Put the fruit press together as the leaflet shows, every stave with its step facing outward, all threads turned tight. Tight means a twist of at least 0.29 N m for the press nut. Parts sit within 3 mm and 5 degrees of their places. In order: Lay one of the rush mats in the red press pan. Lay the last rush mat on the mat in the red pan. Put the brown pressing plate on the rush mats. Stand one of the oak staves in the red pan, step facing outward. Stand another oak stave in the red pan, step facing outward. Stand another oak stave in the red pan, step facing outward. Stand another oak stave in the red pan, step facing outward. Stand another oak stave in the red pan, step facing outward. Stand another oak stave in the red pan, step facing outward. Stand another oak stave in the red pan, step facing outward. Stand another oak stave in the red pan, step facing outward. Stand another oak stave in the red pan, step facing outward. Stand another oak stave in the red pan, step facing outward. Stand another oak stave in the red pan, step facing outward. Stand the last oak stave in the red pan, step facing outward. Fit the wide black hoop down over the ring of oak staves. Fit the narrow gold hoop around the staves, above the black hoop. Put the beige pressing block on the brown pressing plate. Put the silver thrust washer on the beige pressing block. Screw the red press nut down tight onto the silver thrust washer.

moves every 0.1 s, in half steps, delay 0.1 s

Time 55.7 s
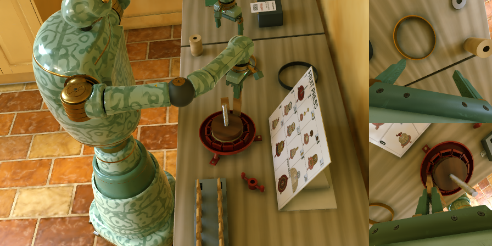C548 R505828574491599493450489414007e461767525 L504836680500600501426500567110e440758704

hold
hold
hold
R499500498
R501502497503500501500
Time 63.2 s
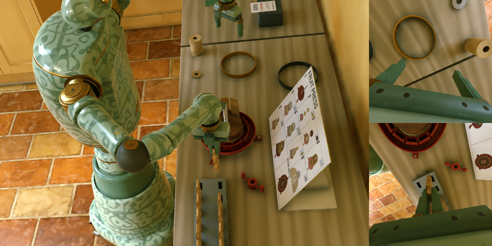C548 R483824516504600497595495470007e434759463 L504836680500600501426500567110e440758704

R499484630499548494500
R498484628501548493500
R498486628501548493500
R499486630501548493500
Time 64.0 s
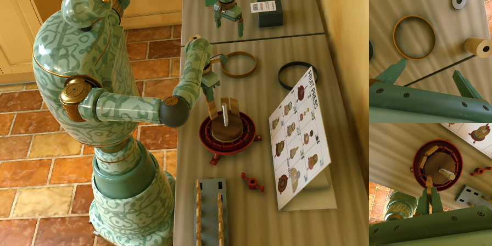C548 R481820569510599493558488420007e457761499 L504836680500600501426500567110e440758704

R502528548503516496500
R505536515501510497500
R512536488
R514532473502500499500
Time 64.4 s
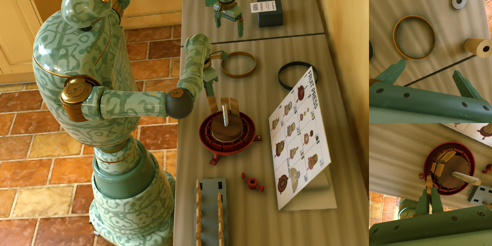C548 R482827577512599492549488414007e460766510 L504836680500600501426500567110e440758704

R508518480
R501506493
hold
hold
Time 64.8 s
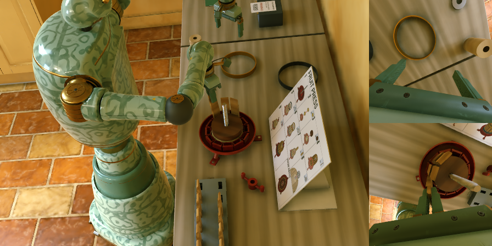C548 R483830574512599493549488414007e459768507 L504836680500600501426500567110e440758704

hold
R500502500
R502506499497502499500
R500506500
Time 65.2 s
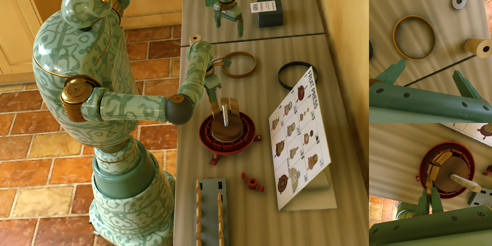C548 R483830574512599493549488414007e459768507 L504836680500600501426500567110e440758704

R498504501
R494504501
R491502500501500502500
R496502500504500504500
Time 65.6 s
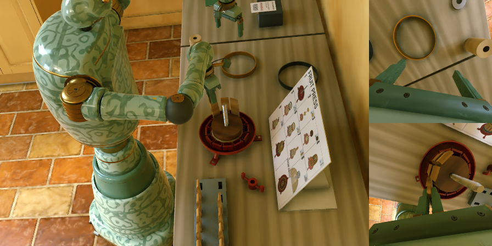C548 R482831575512599492548487413007e460769508 L504836680500600501426500567110e440758704

R501502497506500508500
R504502496507500510500
R504502496504500509500
R504504496504500509500
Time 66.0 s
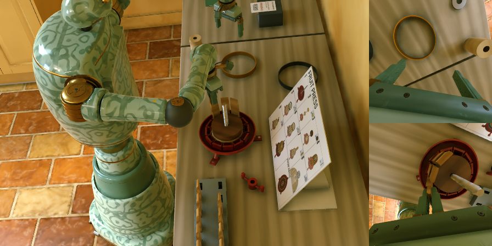C548 R484832574506600496549494413007e459770506 L504836680500600501426500567110e440758704

R504504496505500506500
R504502496505500506500
R504504496
R504508498501500502500
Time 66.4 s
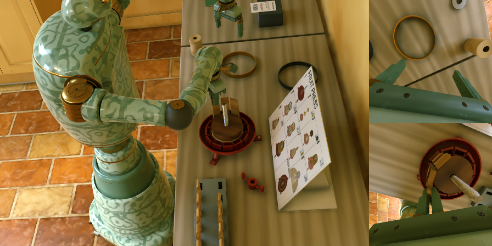C548 R485833573502600499549498413007e459772505 L504836680500600501426500567110e440758704

R502510499
R500510500
R500510500
R500512500
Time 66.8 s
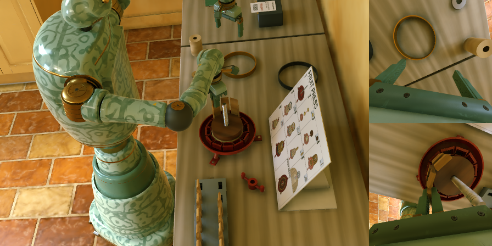C548 R485835573501600500549499413007e459773505 L504836680500600501426500567110e440758704

R500510500
R499506498
hold
hold
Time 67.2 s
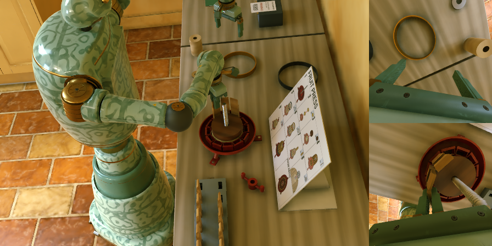C548 R485837573501600500549499413007e458774505 L504836680500600500426500567110e440758704

R500500500
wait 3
R500500500500500500518
hold
R499498498
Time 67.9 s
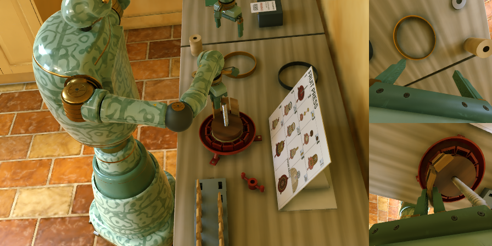C548 R485837573501600499549499413025e458774506 L504836680500600501426500567110e440758704

R499478498
R500456500
R496446496500496500500
R487446487500492500503
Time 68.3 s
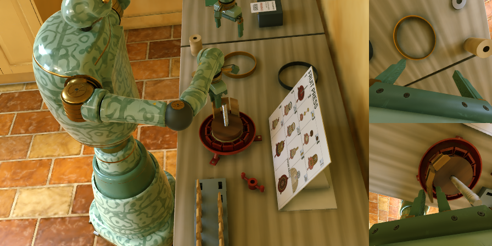C548 R485832573501600499549499413025e459771505 L504836680500600501426500567110e440758704

R474458466500488500500
R462474445500482500500
R449490423500474500500
R438502406500466500500
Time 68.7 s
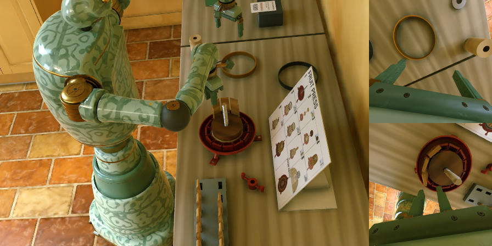C548 R481823566502600500557499418028e457765497 L504836680500600500426500567110e440758704

R436510398499460503500
R438514392499456503500
R450514389498456501500
R461514385500456500500
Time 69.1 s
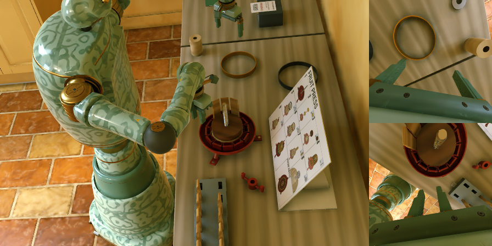C548 R468825544502600500578499437028e445763475 L504836680500600500426500567110e440758704

R474516384501454502500
R485516380499454503500
R496516379498456501500
R503518380498460501500
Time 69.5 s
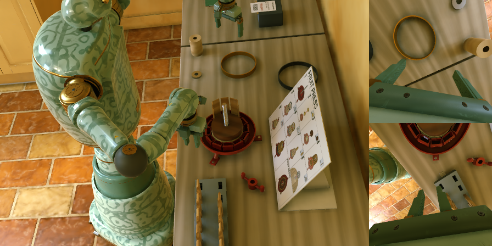C548 R463828519501600500594499467028e426762457 L504836680500600500426500567110e440758704

R506524390498466501500
R506534403498472501500
R506544430497478499500
R504550458499486498500
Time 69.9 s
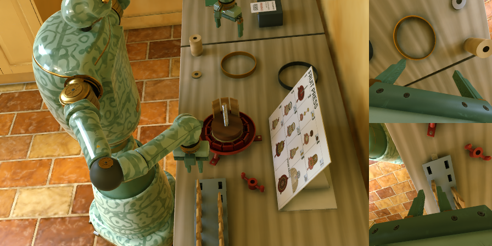C548 R465834495500600500600500492028e411763449 L504836680500600500426500567110e440758704

R502552481500492500500
R499552494
R499536498
hold
